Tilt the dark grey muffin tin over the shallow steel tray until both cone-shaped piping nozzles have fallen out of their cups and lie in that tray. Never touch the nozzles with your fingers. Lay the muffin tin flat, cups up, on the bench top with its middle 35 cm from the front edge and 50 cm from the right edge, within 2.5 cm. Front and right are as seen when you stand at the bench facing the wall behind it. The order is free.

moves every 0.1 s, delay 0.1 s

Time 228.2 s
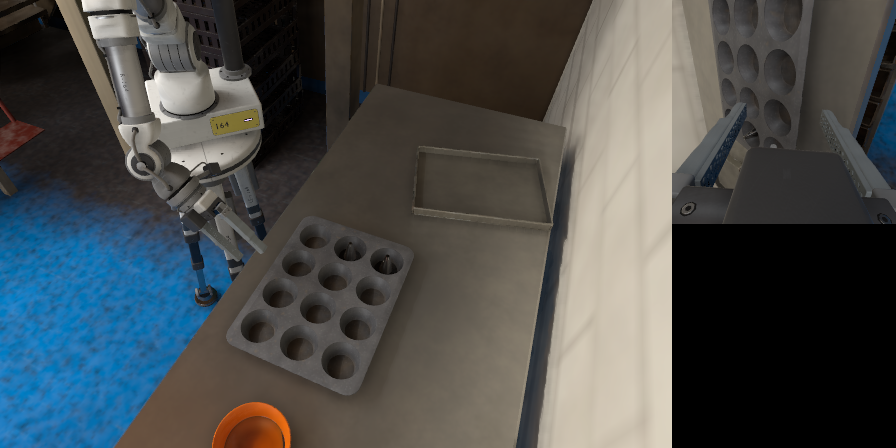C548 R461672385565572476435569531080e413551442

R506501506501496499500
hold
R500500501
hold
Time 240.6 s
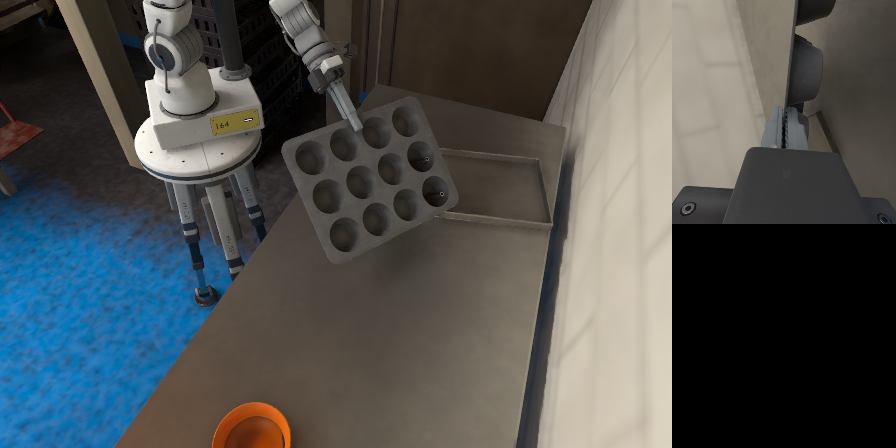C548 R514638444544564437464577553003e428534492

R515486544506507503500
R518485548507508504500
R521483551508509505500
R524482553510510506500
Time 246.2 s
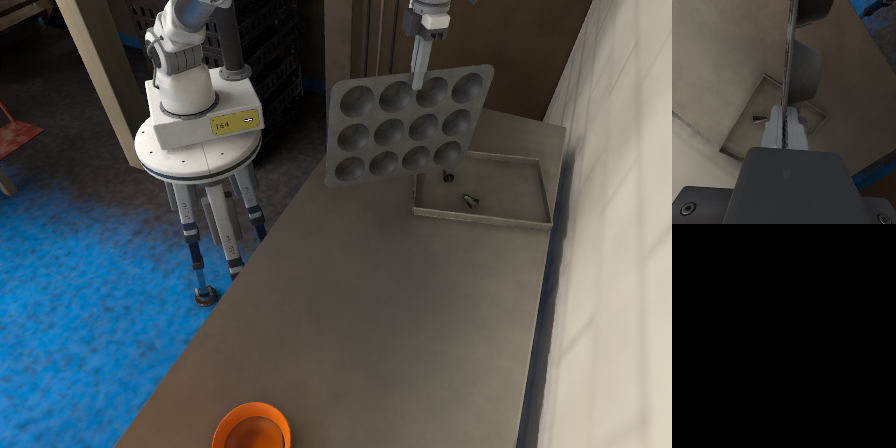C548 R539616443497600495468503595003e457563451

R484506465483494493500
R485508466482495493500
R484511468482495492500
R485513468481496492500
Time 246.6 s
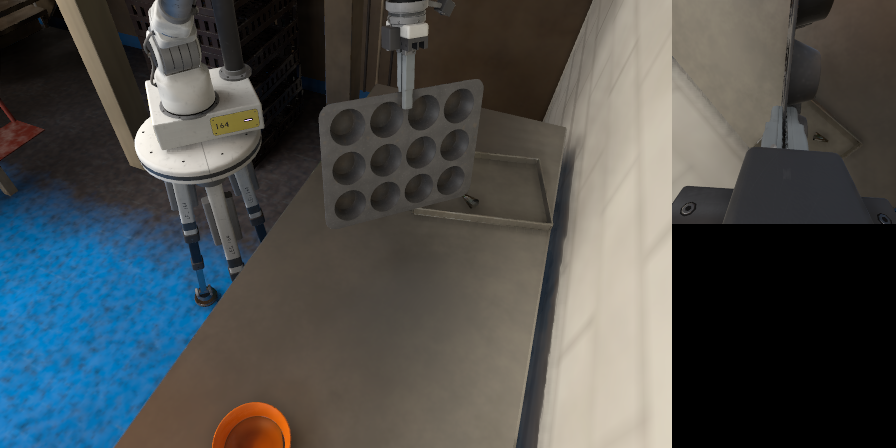C548 R533620429509596472463529588003e444554451

R484516470481496492500
R484518471481496491500
R482520472481495491500
R481520473481495490500
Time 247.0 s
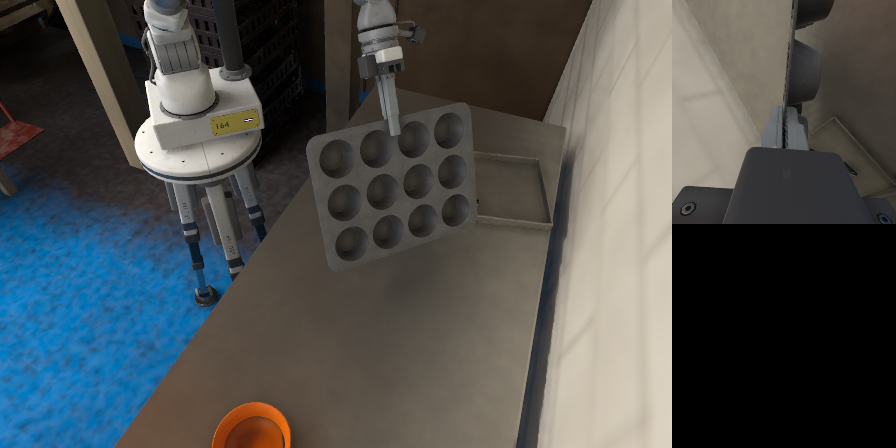C548 R527627418522584451463554575003e434547455

R482519476483496491500
R483517479484497491500
R484515481486497492500
R485515482487497493500
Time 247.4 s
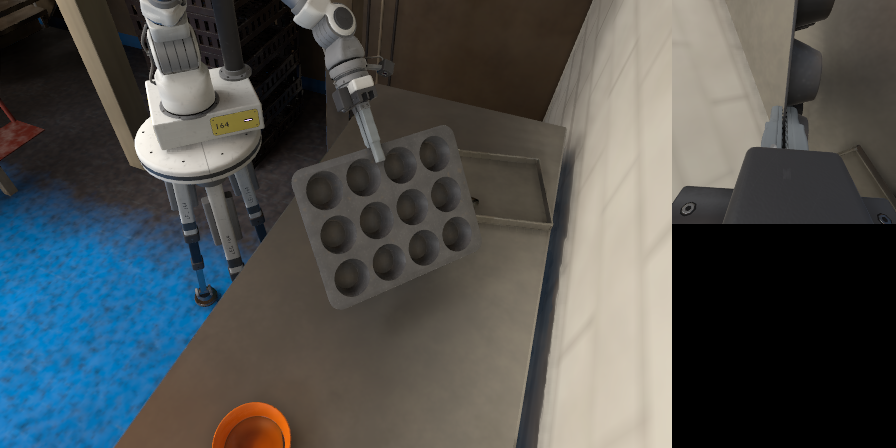C548 R521635408534568436467573560003e430543460

R486515482488497493500
R486515480488496493500
R489515478488494493500
R492515475489493493500
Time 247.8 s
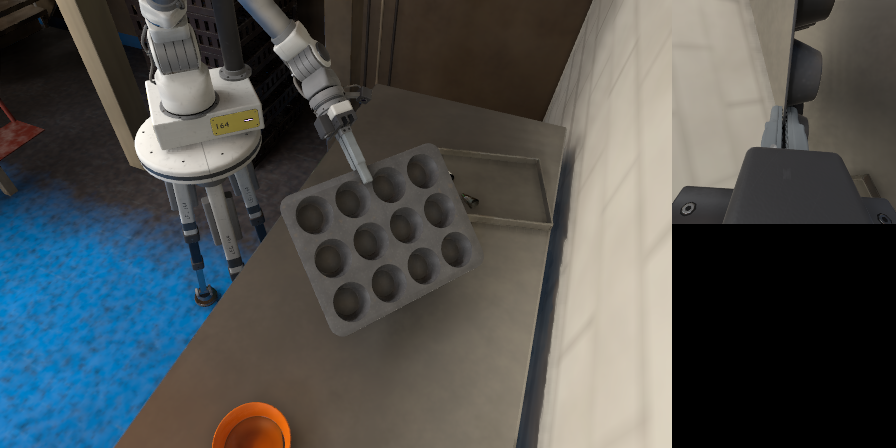C548 R515642401544555429471584547003e429544457

R498516472490490493500
R502516468492487493500
R506516465494485494500
R508515464496483495500
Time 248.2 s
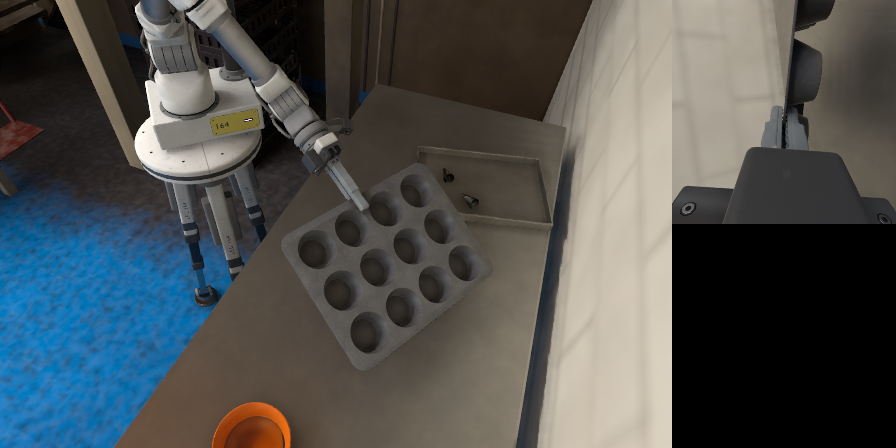C548 R515649390559544432472590534003e426553443

R508514468496484496500
R505513472497486497500
R503516479497489498500
R502519484498492498500
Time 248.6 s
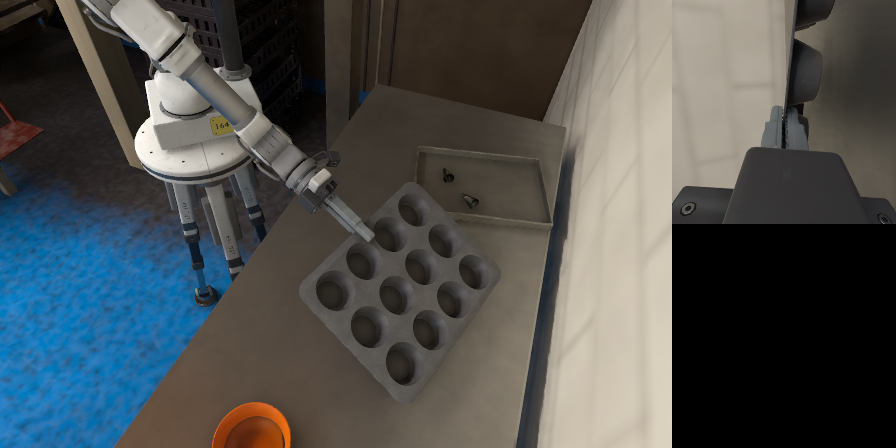C548 R517656378573540445469591526003e416565428

R501520490498494498500e492529480
R501518493
R500517496498498499500
R500517498498499498500
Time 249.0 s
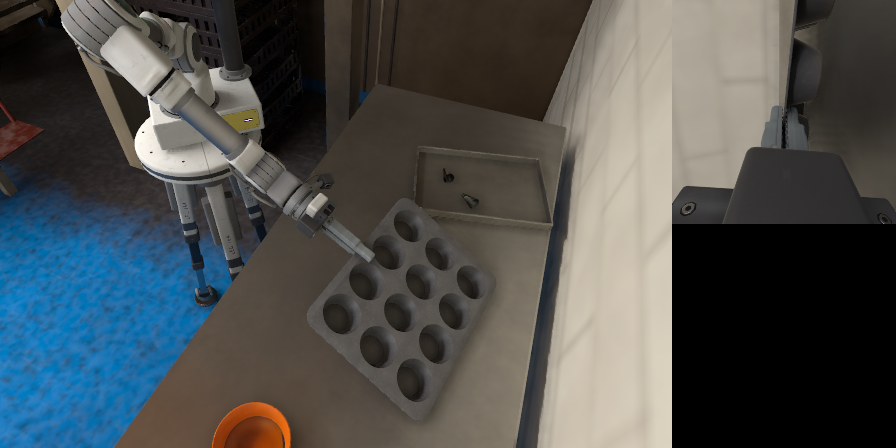C548 R517664374577540450468592523003e412575420

R498517501498499496500
R495515502496499494500
R493516504496500493500
R493518505495500492500
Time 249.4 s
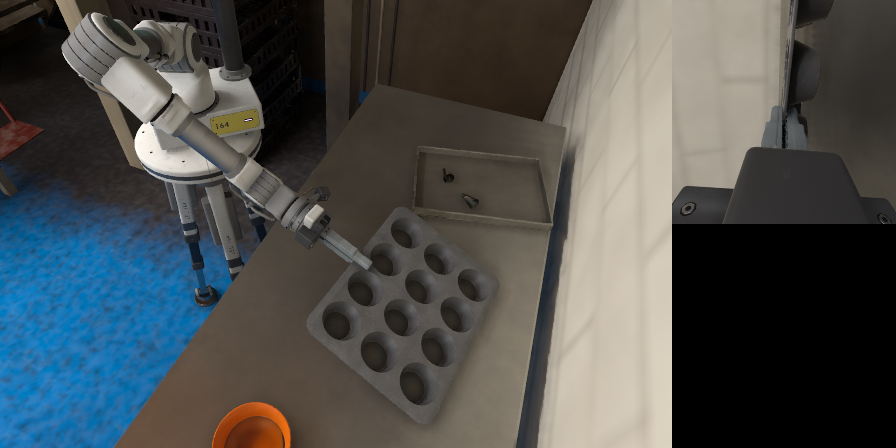C548 R516670374580532450473595518003e410584415

R493520505495500492500
R494520504495500492500
R495517503496500493500
R497513502497500496500
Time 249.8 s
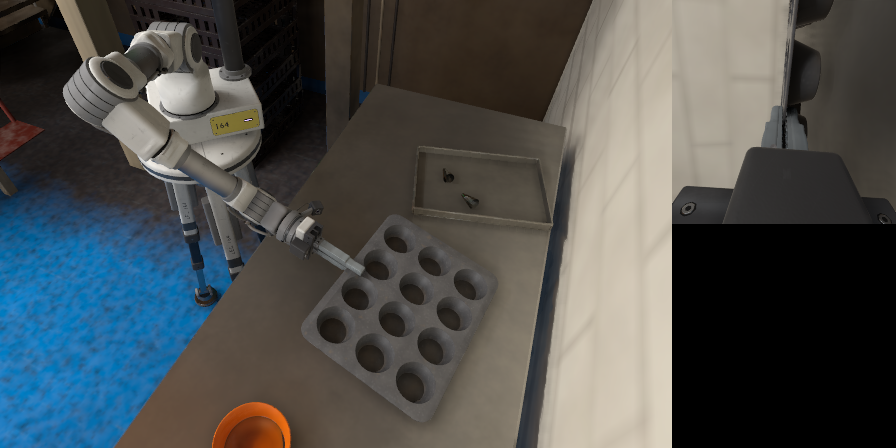C548 R514677376583518448485598510003e406598410

R498507501499500498500
hold
hold
R500500500
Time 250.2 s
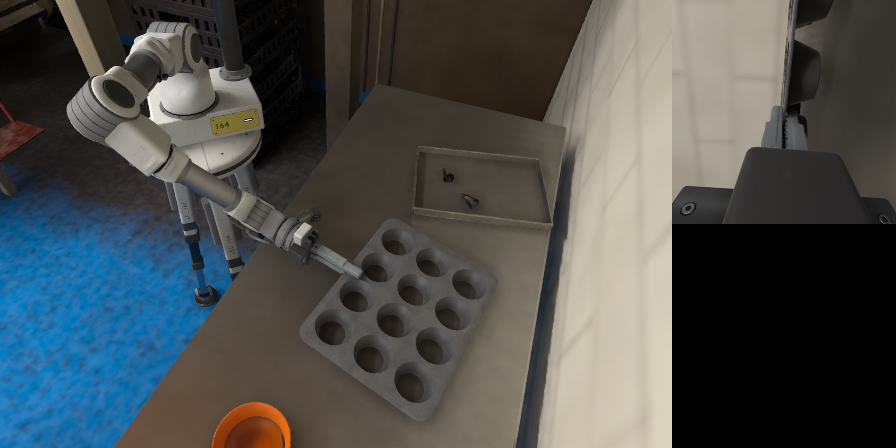C548 R513680376584514447489599508003e405606408

hold
R500500500500500500540
R500500500500500500540
R500500500500500501540
R500499500500500501540
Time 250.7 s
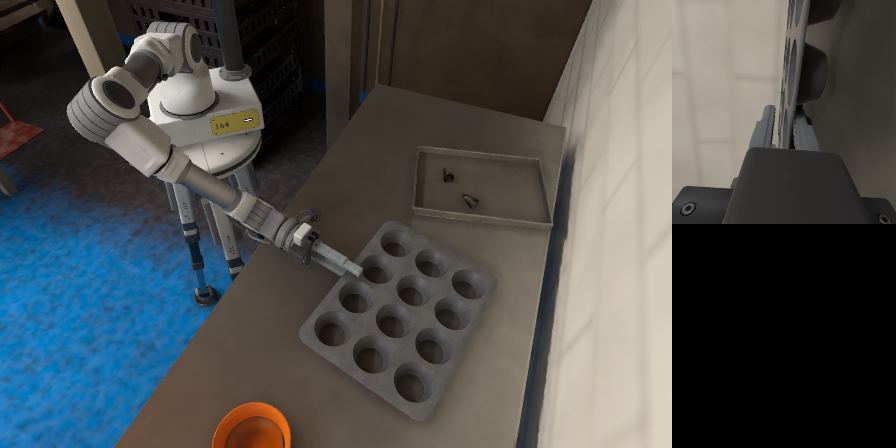C548 R513680376584514447489599508033e405605408

R500499500500500500540
R500500500500500500533
hold
hold
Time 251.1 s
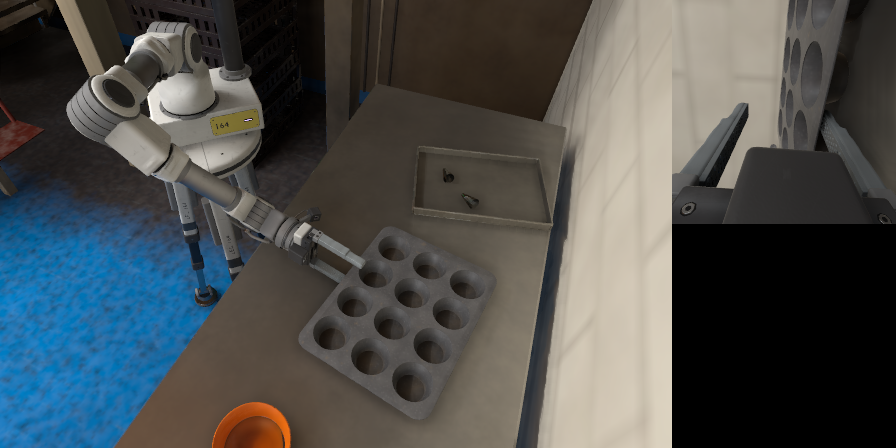C548 R513680376584514447489599507080e405605408

R495500504
R487500509
R477498515501500501500
R470497520502500502500
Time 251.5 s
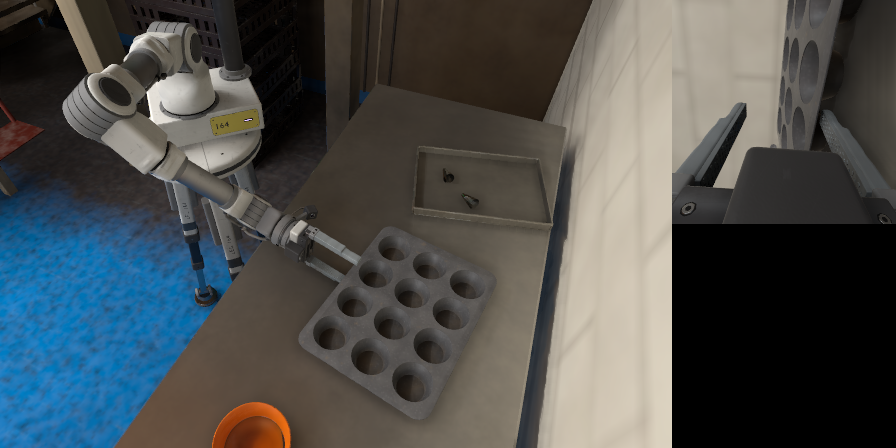C548 R510680379584514447488599508080e404605409

R471493519504500505500
R479491514507500510500
R489488507509500515500
R494487504511500517500
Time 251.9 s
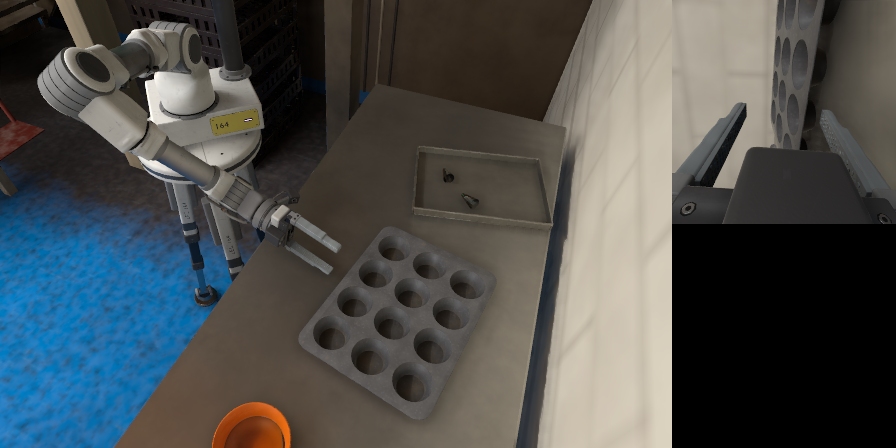C548 R501677385582525448479597514080e397595411

R497485502511500517500
R499482501511500516500
R501479501511500516500
R501477500510500515500
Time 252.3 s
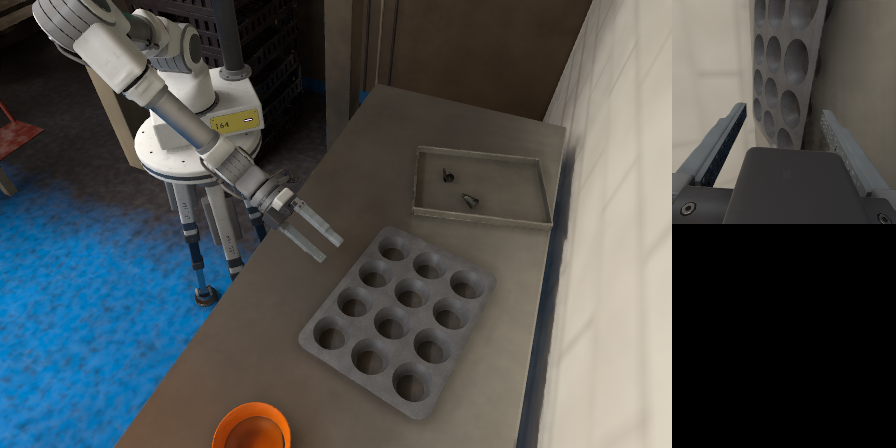C548 R499671386574549454459587527080e402573422

R502474499509500513500
R502474498507500510500
R501479499505500507500
hold
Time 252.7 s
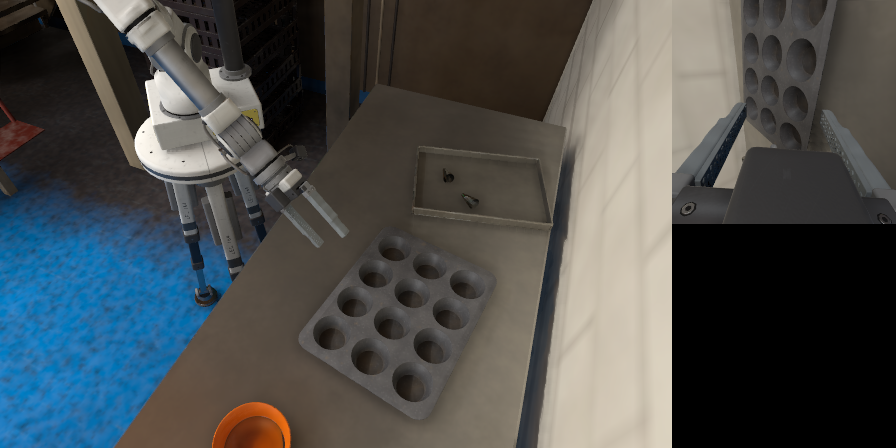C548 R500661385564565460446576536080e408557435

hold
hold
hold
R500500500
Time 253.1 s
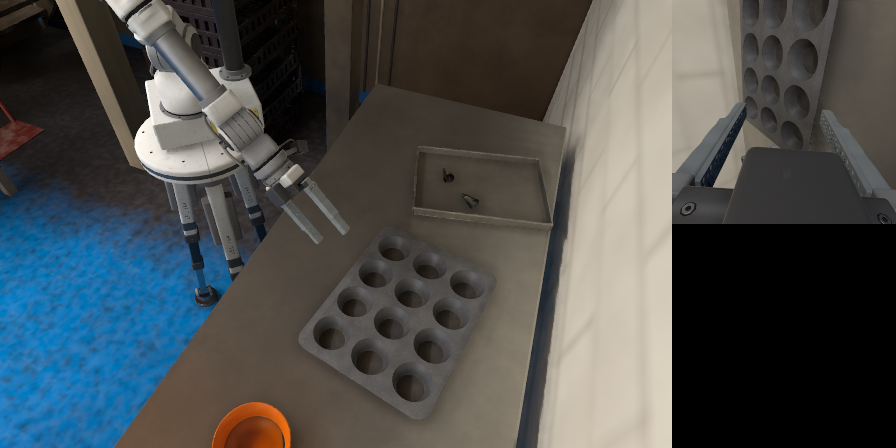C548 R500660385563567461444574537080e409554438

hold
hold
hold
hold
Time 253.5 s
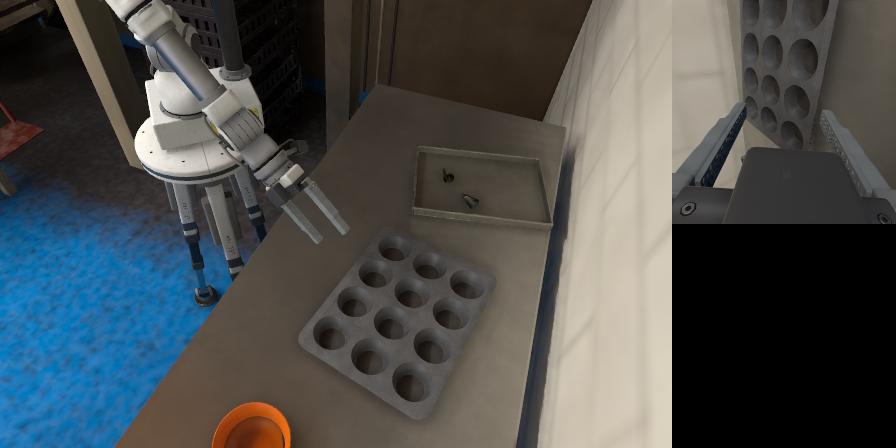C548 R500660385563567461444574537080e409554438

hold
